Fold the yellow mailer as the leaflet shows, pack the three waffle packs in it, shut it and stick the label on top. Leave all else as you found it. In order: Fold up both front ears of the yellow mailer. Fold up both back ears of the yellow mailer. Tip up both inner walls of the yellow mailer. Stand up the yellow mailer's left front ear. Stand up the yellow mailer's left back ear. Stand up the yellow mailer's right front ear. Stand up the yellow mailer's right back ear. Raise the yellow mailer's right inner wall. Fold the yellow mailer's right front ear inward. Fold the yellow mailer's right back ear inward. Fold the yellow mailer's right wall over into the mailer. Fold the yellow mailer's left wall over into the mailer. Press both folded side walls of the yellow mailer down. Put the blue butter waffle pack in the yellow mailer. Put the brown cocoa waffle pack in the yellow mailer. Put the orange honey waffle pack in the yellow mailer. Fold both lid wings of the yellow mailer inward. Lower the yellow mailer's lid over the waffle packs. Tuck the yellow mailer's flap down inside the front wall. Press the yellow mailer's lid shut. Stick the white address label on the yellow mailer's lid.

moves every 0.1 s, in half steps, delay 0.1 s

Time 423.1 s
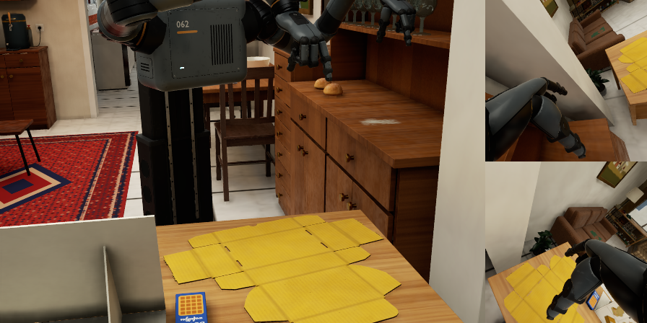C517 R535542557501598519556515418071t517487622i529605624m506544575r487540567e443500523 L608531640500600500446500584071t517513622i529395623m506456575r487460567e553544712

R485518567557500493500e473542489
R483508572564502495500e465548487
R483494576572506493500e459552488
R483478576581512493500e454556491
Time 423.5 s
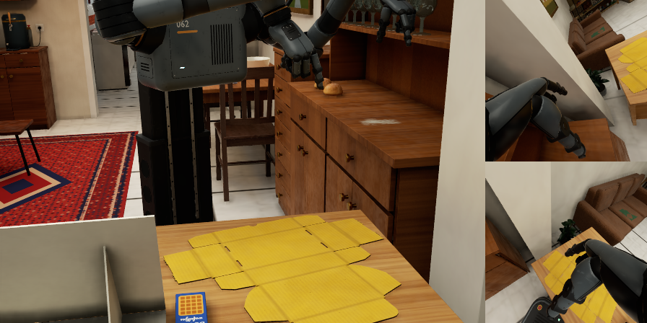C517 R532544574505581558557545431071t517487622i529605624m506544575r487540567e436510521 L608531640500600500446500584071t517513622i529395623m506456575r487460567e553544712

R485460571588516494500e448562493
R486440555593522496500e444564498
R490424536600528497500e442564503
R496414506604534500500e435566508
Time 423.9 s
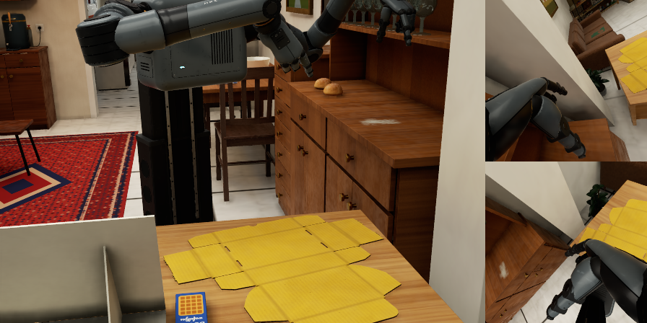C517 R530532589519529594551578465071t517487622i529605624m506544575r487540567e425522520 L608531640500600500446500584071t517513622i529395623m506456575r487460567e553544712

R503410472608540505500e432570514
R506414438610544508500e430564520
R508432404612548514500e426560526
R507458373615552519500e424556531
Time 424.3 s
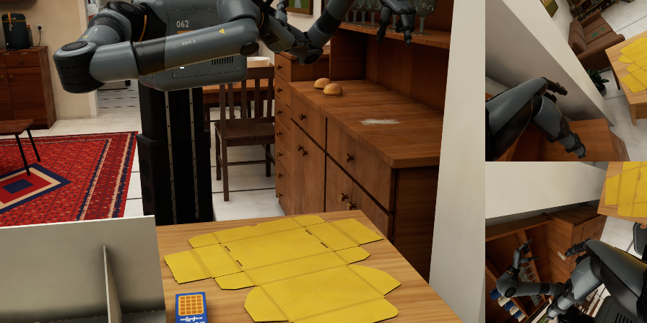C517 R532510576552453571544586525071t517487622i529605624m506544575r487540567e411535524 L608531640500600500446500584071t517513622i529395623m506456575r487460567e553544712

R502492349614556526500e425552537
R496532334615556533500e425548542
R484572333614554535500e426540545
R470614342612554541500e428532549
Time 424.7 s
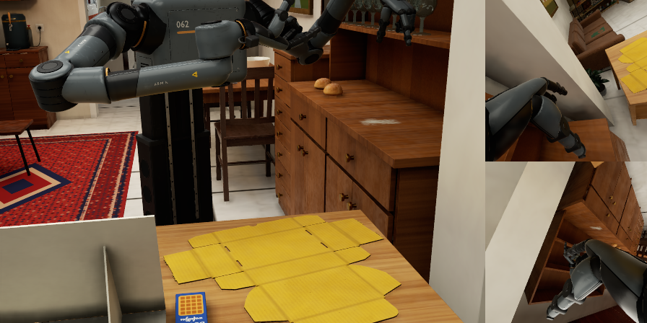C517 R532515540580441493547556569071t517487622i529605624m506544575r487540567e395544532 L608531640500600500446500584071t517513622i529395623m506456575r487460567e553544712

R455646362607552545500e431524550
R438668392603550547500
R425684425602546547500e439512548
R413688459598542549500e444504546
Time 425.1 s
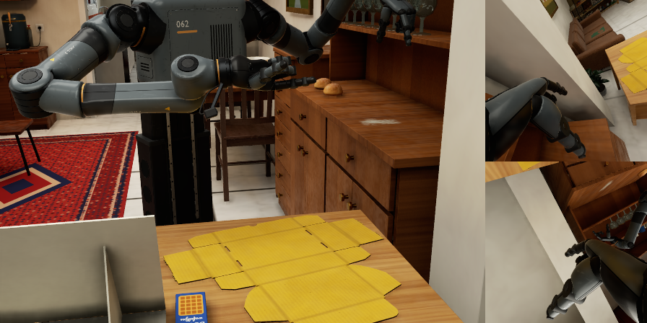C517 R522546515580490441560520578071t517487622i529605624m506544575r487540567e381547542 L608531640500600500446500584071t517513622i529395623m506456575r487460567e553544712

R404682492592536550500e450498543
R400668522586532548500e455494541
R402646546581528546500e461492536
R407624561575524542500e468490530
